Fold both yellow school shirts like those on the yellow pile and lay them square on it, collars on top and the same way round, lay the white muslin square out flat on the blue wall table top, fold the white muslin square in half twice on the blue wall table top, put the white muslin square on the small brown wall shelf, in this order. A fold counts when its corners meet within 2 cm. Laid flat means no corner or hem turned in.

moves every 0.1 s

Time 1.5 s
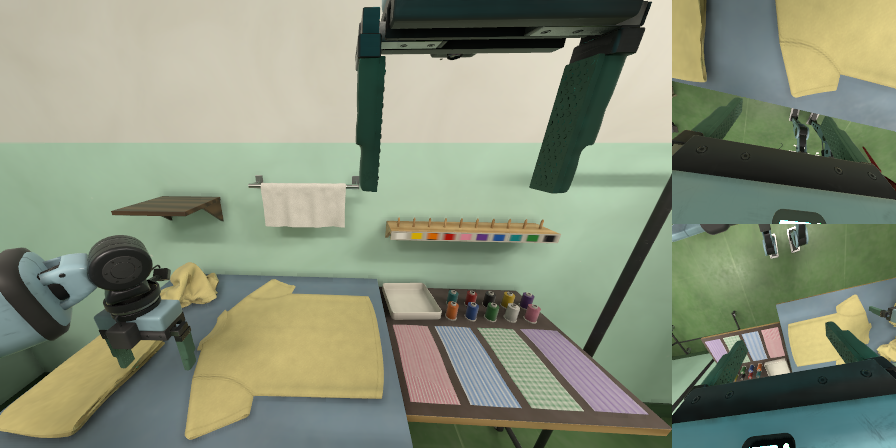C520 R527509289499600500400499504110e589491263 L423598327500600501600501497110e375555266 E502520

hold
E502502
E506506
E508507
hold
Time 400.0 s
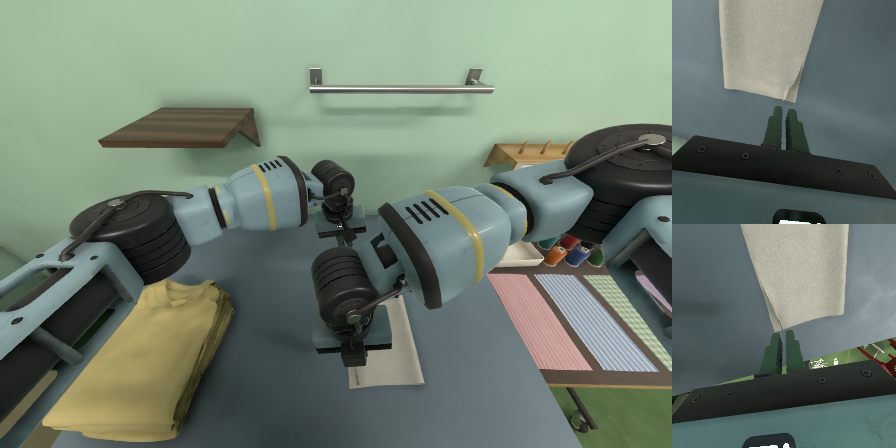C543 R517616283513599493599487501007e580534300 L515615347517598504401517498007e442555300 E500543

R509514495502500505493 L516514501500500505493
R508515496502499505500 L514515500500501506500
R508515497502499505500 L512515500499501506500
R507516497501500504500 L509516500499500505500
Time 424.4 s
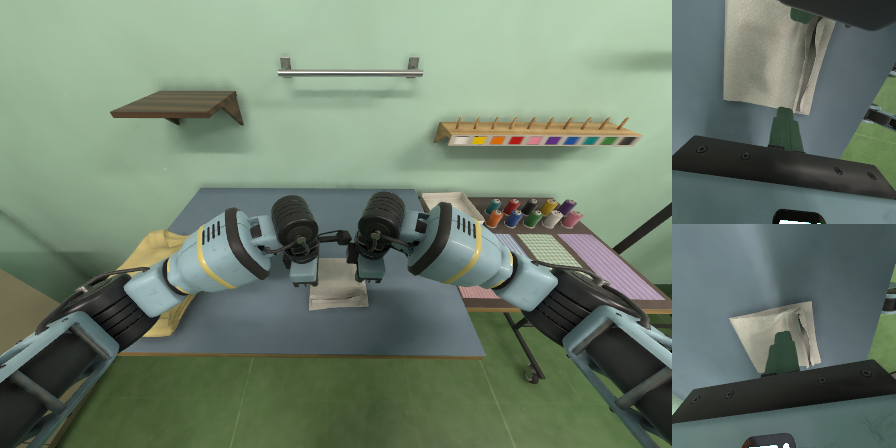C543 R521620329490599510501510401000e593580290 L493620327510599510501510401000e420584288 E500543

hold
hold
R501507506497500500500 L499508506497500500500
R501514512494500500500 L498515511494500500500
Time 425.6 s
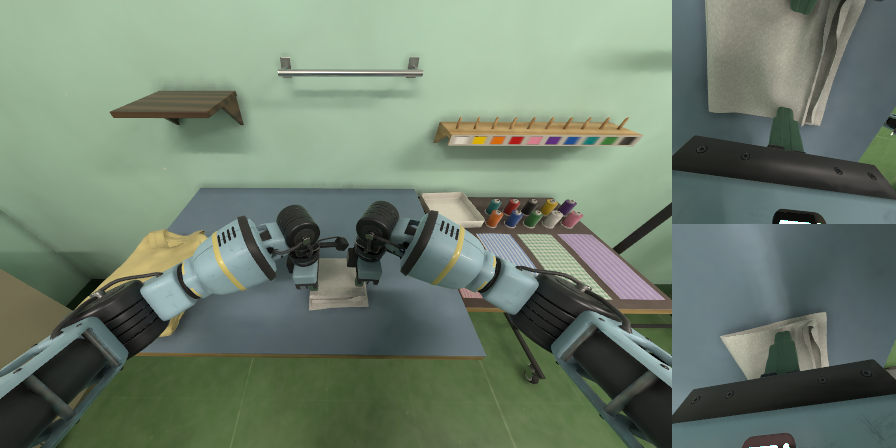C543 R521632331490600500501500400000e590584289 L492631330510600501501500400000e423587287 E500543

R500501491 L500500492
R501501489 L500500490
R501501488 L500500489
R501501488 L500501489
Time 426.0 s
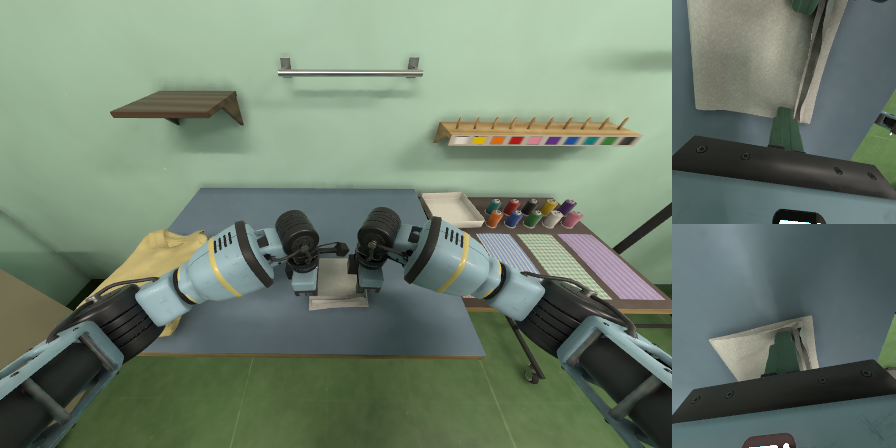C543 R522632327490600500501501400000e592585287 L492631325510600501501501400000e421588286 E500543

R500500488 L500501489
R500500489 L500500490
R500501492 L500500492
R500502494 L500501494
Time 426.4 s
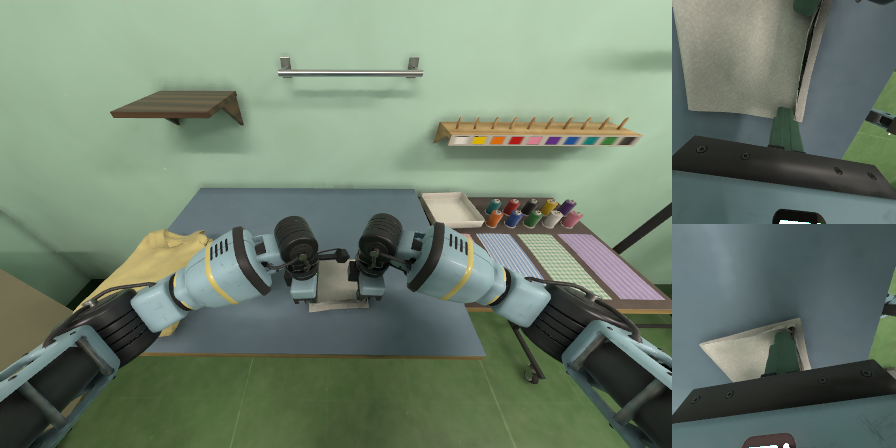C543 R522632322490600500501501400000e594586286 L492631321510600501501501400000e420589284 E500543

R500502496 L500502497
R500502498 L500502498
R500503499 L500502499
R500504499 L500503499
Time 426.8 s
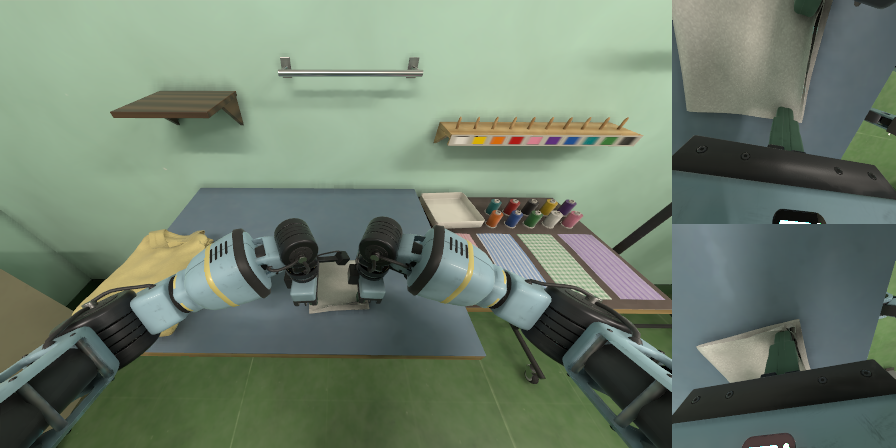C543 R522634321490600500501500400000e594587286 L492632321510600501501501400000e419590284 E500543

R500503500
L499503499
hold
L500503500499500500500
hold
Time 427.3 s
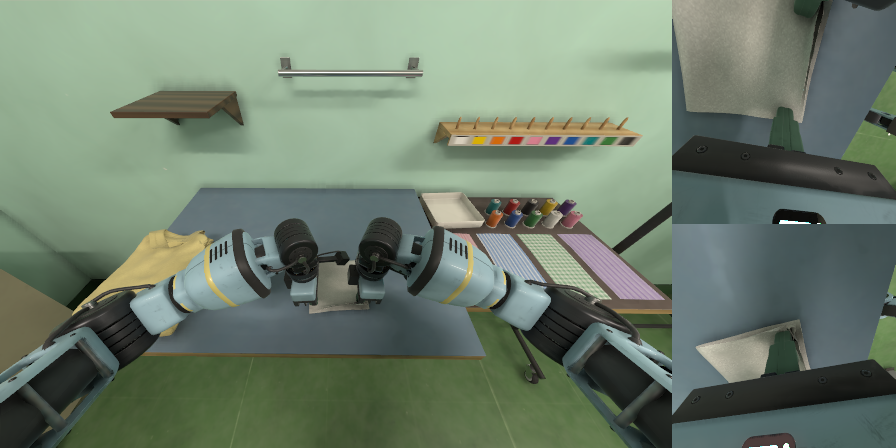C543 R522634321490599500501500400000e594587286 L492632321510600500501500400000e419590284 E500543

hold
R501498499
R501496498
R501496497
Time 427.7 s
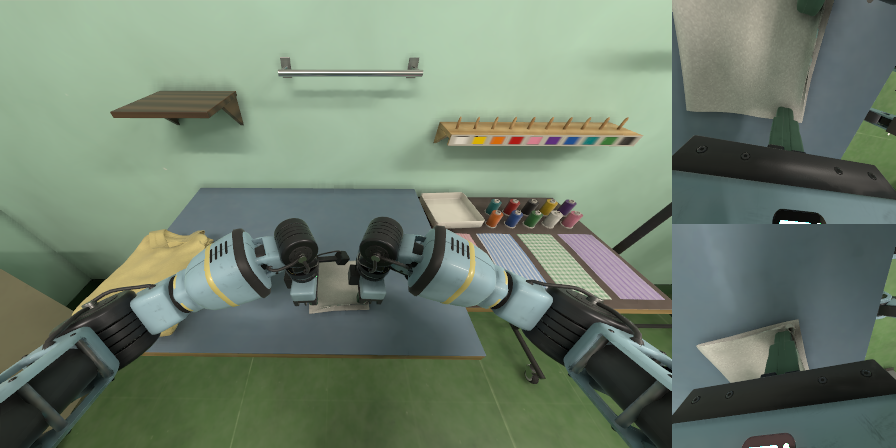C543 R522633321490600500501500400000e595587286 L492632321510600500501500400000e419590284 E500543

R501498496
R501500495
R501501494
R501501495
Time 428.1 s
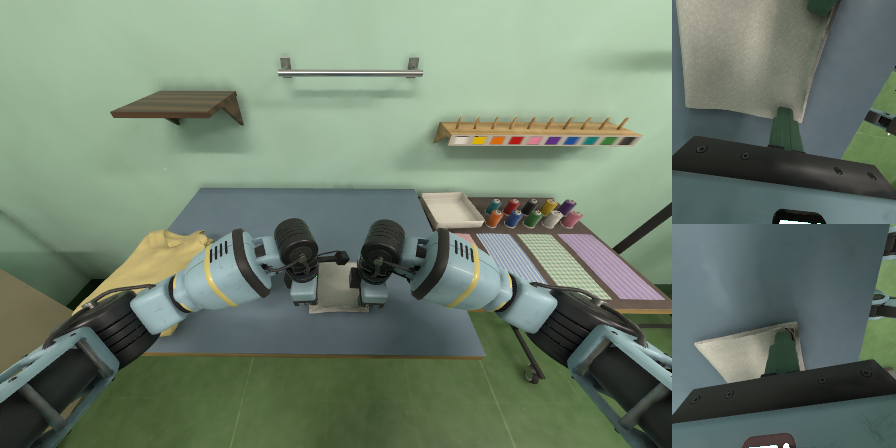C543 R522633318490600500501500400000e596587285 L492632321510600500501500400000e419590284 E500543

R501501496
R500502498
R500503499
R500504500
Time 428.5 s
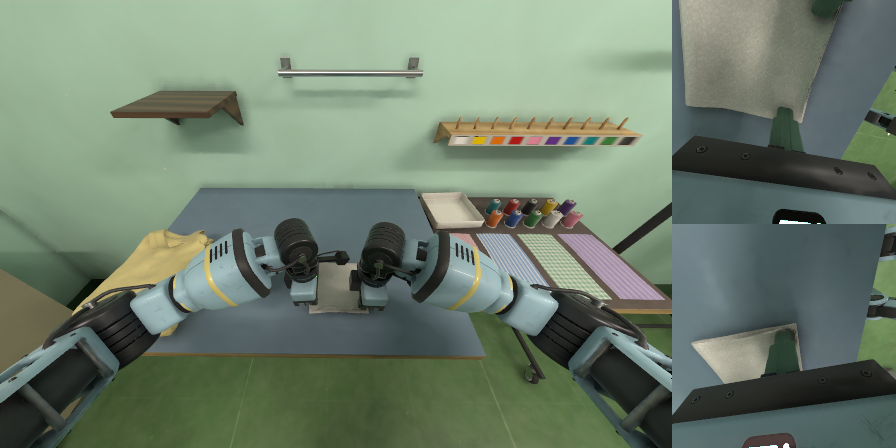C543 R522633317490599500501500400000e596588284 L492632321510600500501500400000e419590284 E500543

R501505500
hold
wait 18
R500500500 L499500499
R500497500 L499498499
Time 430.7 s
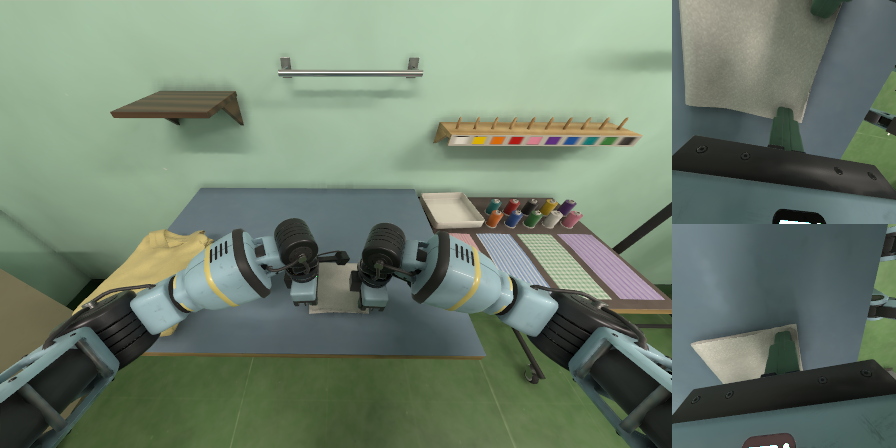C543 R522634317490600500501500400000e596588284 L492632320510600500501500400000e419590284 E500543

R500493500 L500495500
R500490500 L500491501
R501488502 L500489502
R500487505 L500488504
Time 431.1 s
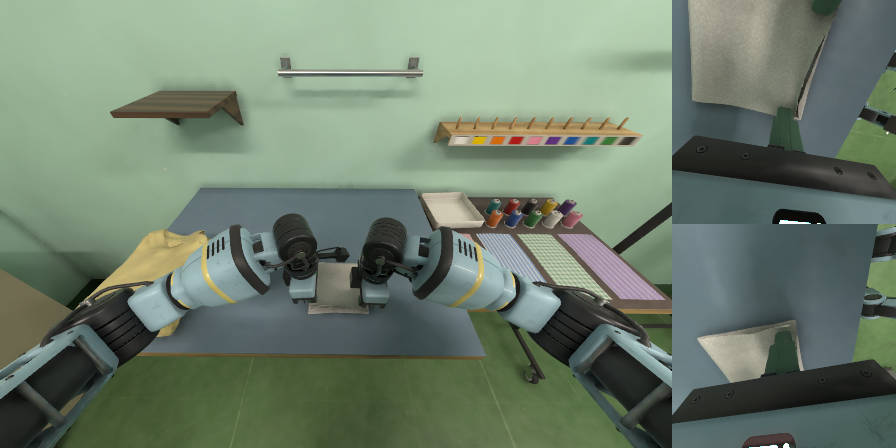C543 R523630318490600500501500400000e596587285 L492629321510600500501500400000e419589285 E500543

R500485509 L500486507
R500484512 L499484510
R500482515 L499482512
R499481519 L498481514
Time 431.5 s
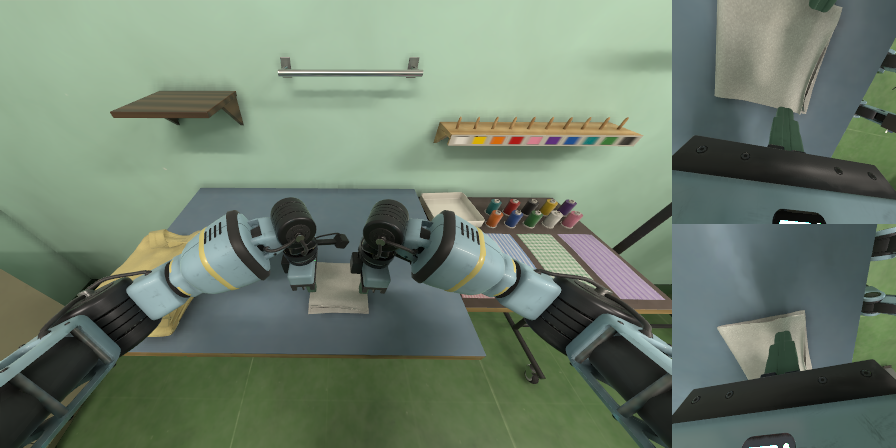C543 R523622323490599500501500400000e595583288 L492621324510600500501500400000e420585287 E500543

R499479522 L498479517
R500479522 L498479517
R500487514 L499487511
hold
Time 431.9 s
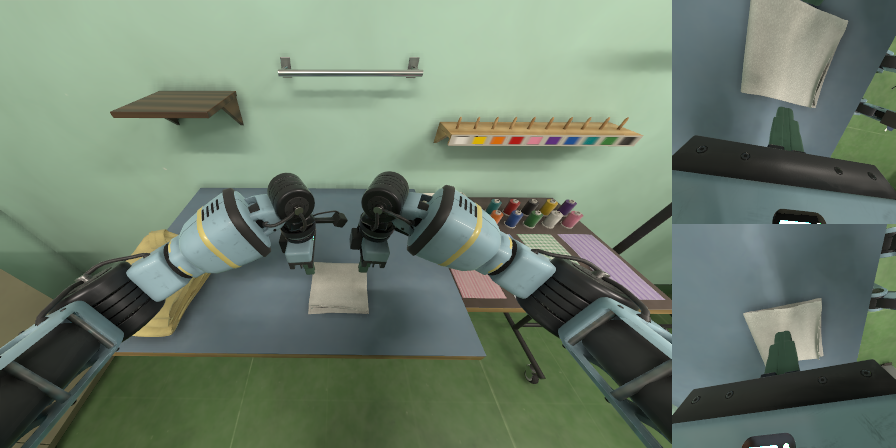C543 R522615331490599500501500400000e591577292 L491614331510600500501500400000e422580290 E500543

L500499500
hold
hold
L500501500
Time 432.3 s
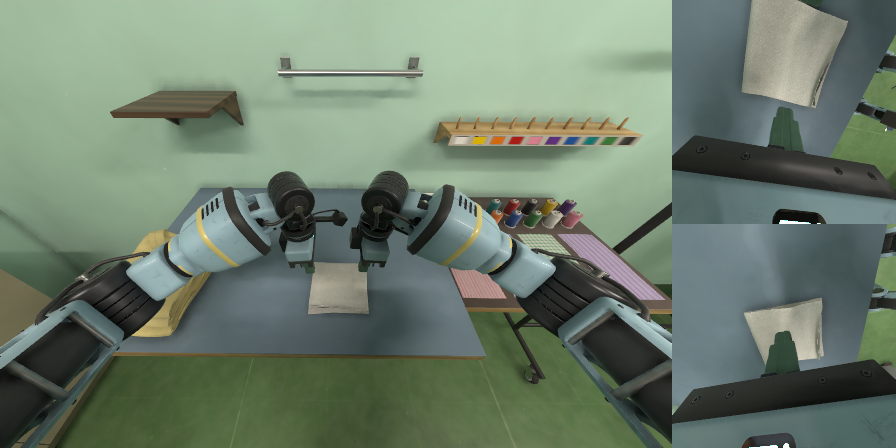C543 R522615331490599500501500400000e591577292 L491613331510600500501500400000e422580291 E500543

R498505496 L500506496
R494514490 L500515489
R491519486 L501520485
R491519485e499508496 L500521485
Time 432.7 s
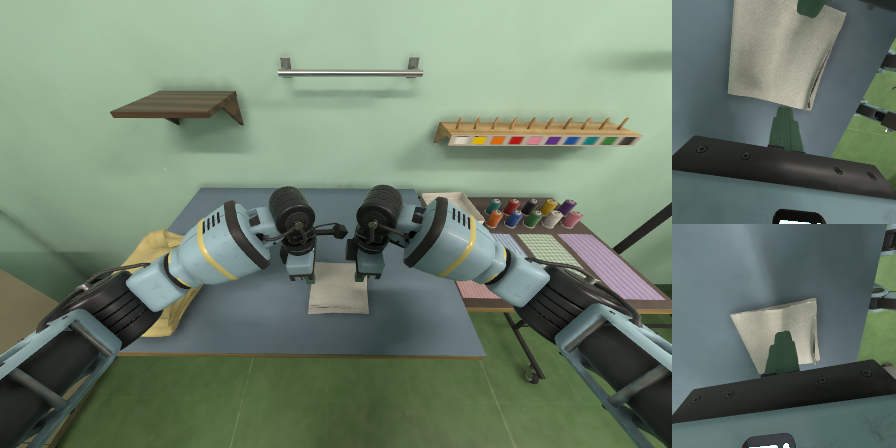C543 R520621327490600500501500400000e591580290 L491620326510600500501500400000e421583288 E500543

R493518487 L500519487
R494516490 L501517489
R495515492 L500515492
R496513494 L500513494
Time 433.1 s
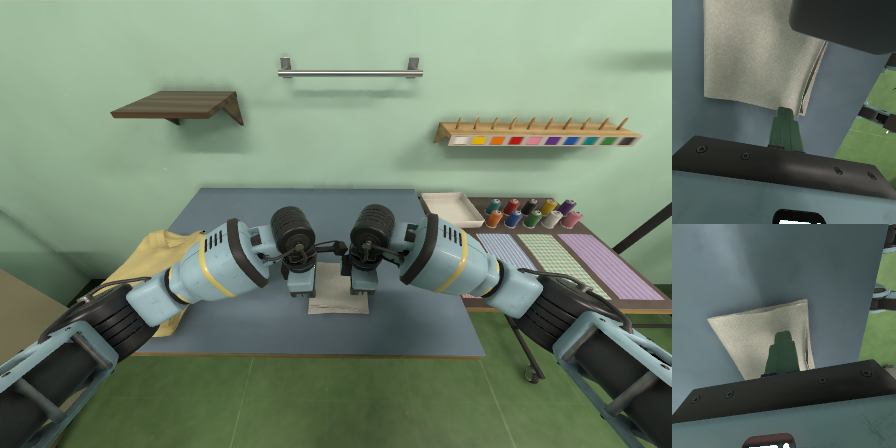C543 R517628322490600500500500400000e591584289 L491627322510600500501500400000e419588285 E500543

R497512495 L500511495
R498510495 L500509495
R499507495 L500506495
R500504493 L500504494
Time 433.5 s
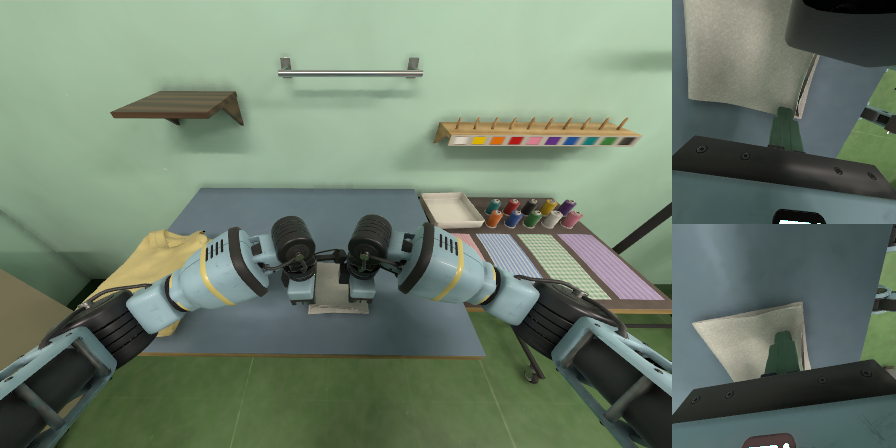C543 R516632320490600500501500400000e591586287 L491631320510600500501500400000e419590284 E500543

R500503493 L500503494
R500503493 L500502494
R500504495 L500502495
R500504498 L500503497
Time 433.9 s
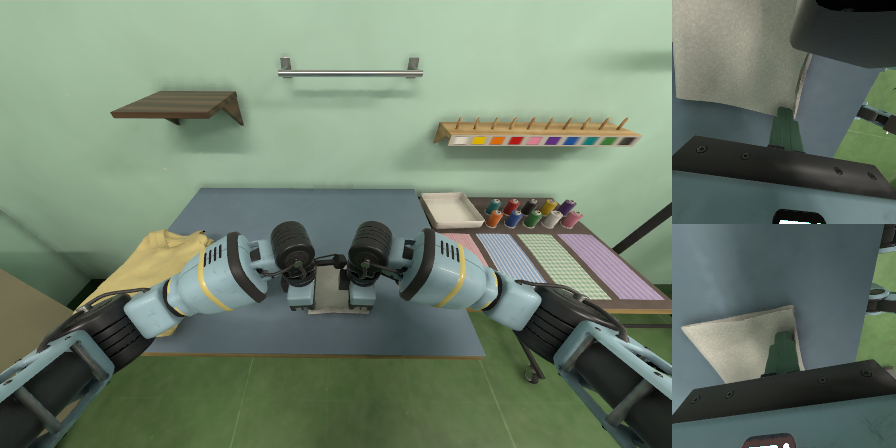C543 R516633317490600500501500400000e591588286 L491632318510600500501500400000e418591283 E500543

R500504500 L500504499
R500505500 L500504500
R500504499 L500503500
hold
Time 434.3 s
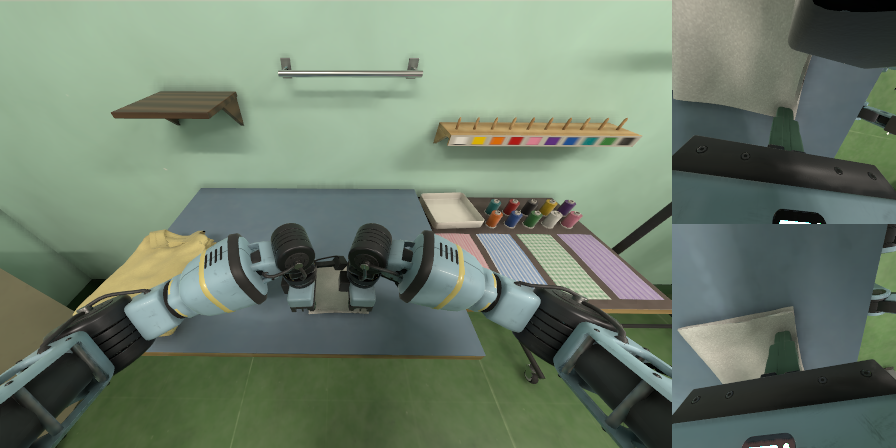C543 R516634318490600500501501400000e591588286 L491632318510600500501500400000e418591283 E500543

R500503500
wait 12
R501499500 L500500500
R502496500 L501496501
R503492501 L502494502
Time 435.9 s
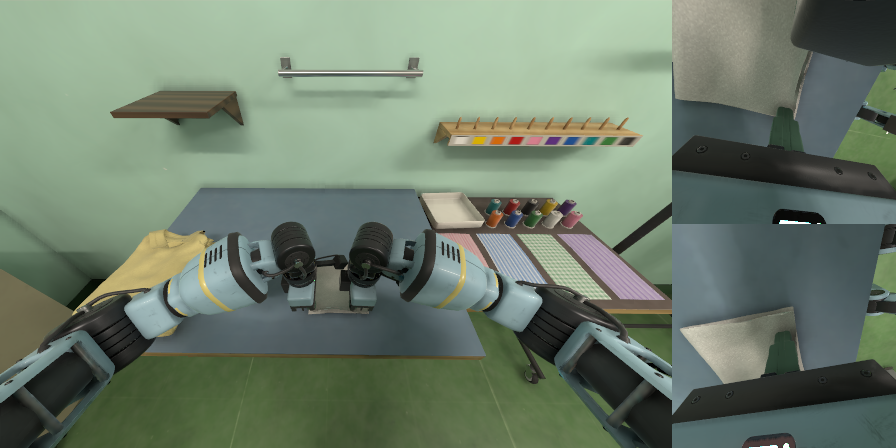C543 R517633317490600500501500400000e592588286 L491631318510600500501500400000e418591283 E500543

R506488502 L504494502
R512486505 L509496502
R518485508 L515497503
R521485510 L519498503
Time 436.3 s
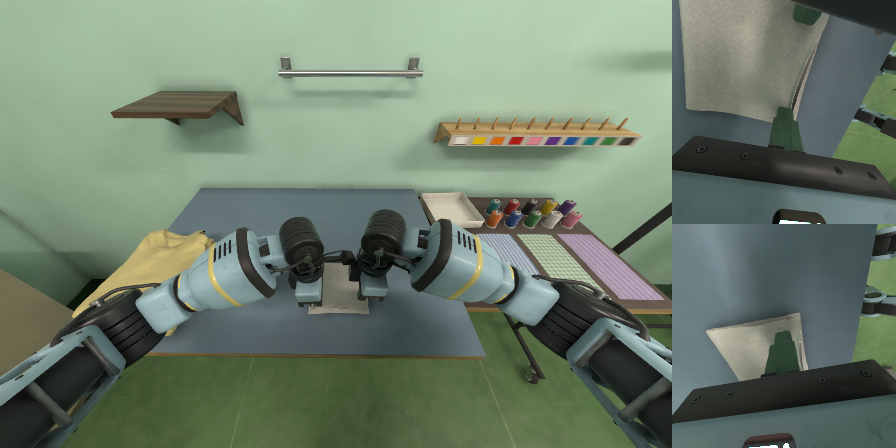C543 R523627320490600500500501400000e596585286 L496630319510600500501500400000e422590285 E500543

R520486511 L519499502
R514489510 L512501500
R507492508 L506502498
R504494506 L503504496
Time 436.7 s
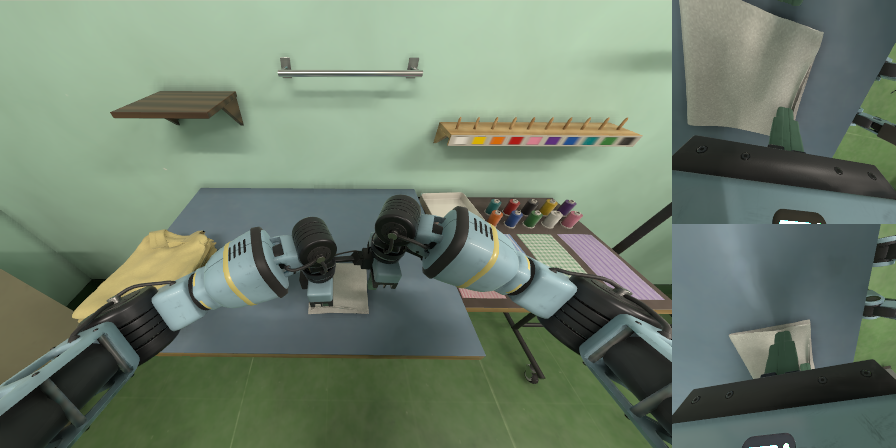C543 R528622324490599500501500400000e599582287 L501630319510600500501500400000e427590286 E500543

R503495505 L502505495
R501497504 L501505497
R500498503 L500505499
L500505499
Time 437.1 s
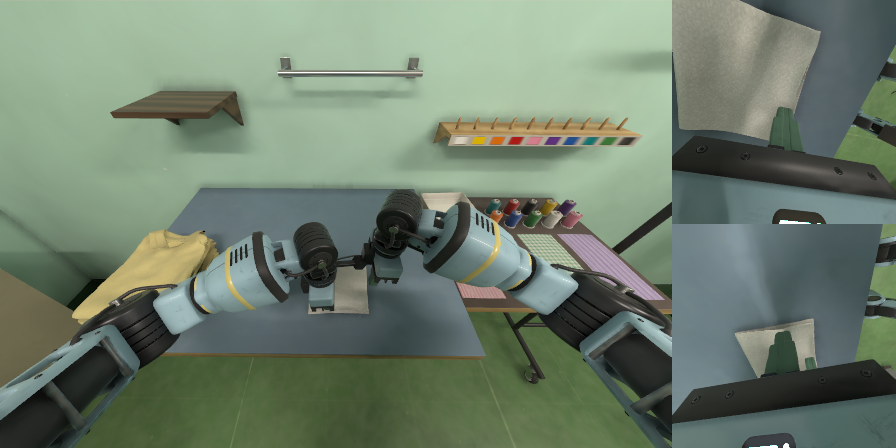C543 R529621326490600500500500400000e599581287 L501632317510600500501500400000e427591285 E500543

R500499501 L500505499
hold
hold
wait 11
R499499501 L499501500
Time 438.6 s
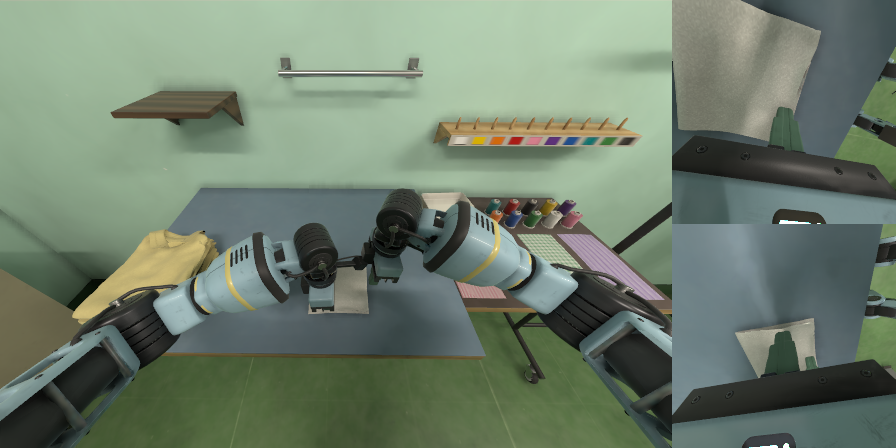C543 R529620326490600500501500400000e599580288 L501632318510600500501500400000e427591285 E500543

R497498502 L499498500
R496497503 L499495500
R496497502 L498491501
R495498502 L496488504
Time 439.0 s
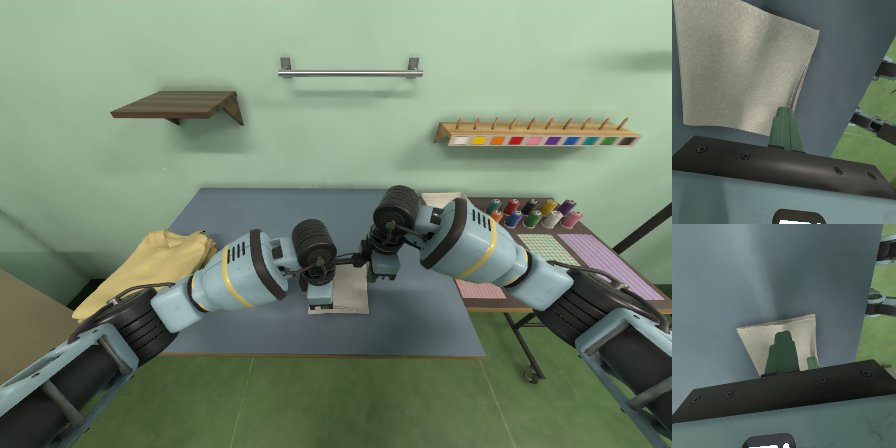C543 R527619327490599500501500400000e598580288 L501629318510600500501500400000e426591286 E500543

R494498502 L494486507
R493498501 L491484511
R492498501 L487481514
R491498501 L484478518
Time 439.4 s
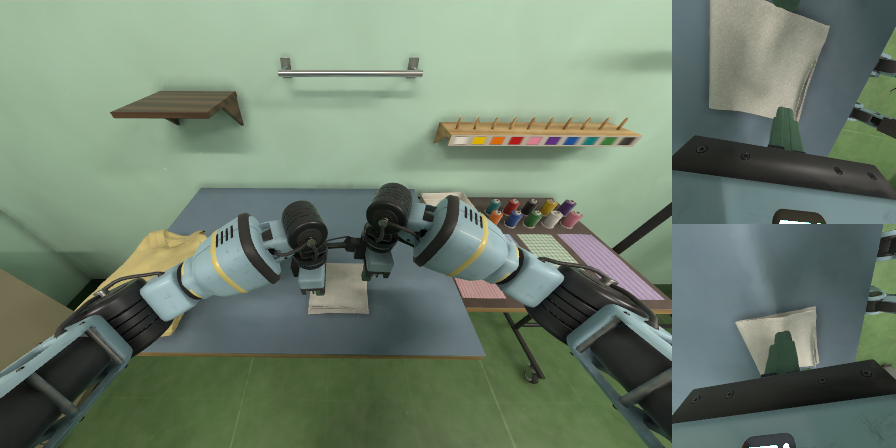C543 R524618327490600500501500400000e595579290 L496622323510600500501500400000e424587287 E500543

R490498501 L483478519
R494499500 L489486512
L496495504
hold
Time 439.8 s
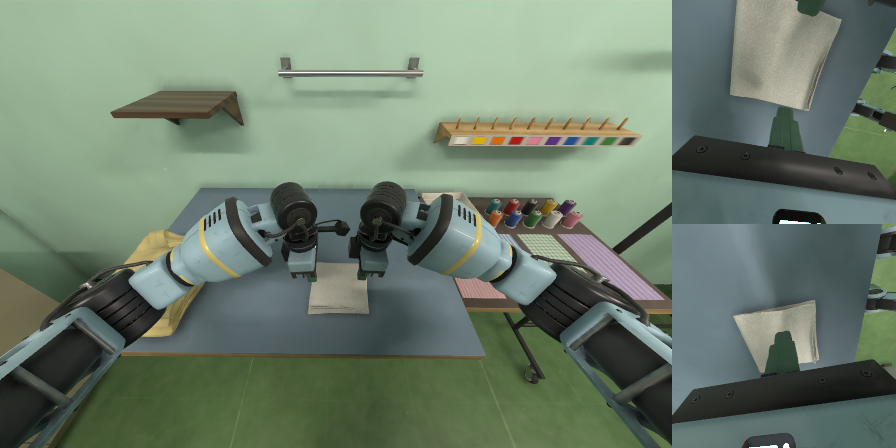C543 R522618327490600500501500400000e592579291 L492617327510600500501500400000e422583289 E500543

hold
R497513500 L500513501
R494526499 L499525501
R493528498 L499528500
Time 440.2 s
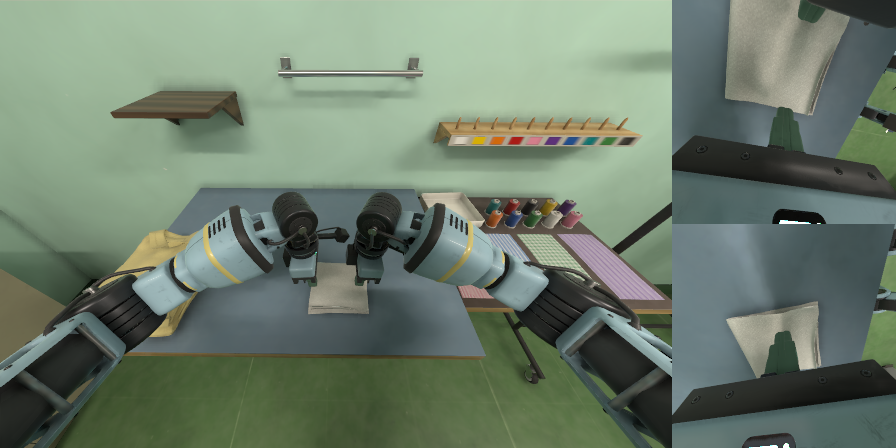C543 R520625327490600500501500400000e592582290 L492623327510600500501500400000e422585288 E500543

R495522498 L499522500
R497518498 L500517499
R498515499 L500514499
R499512499 L500510499
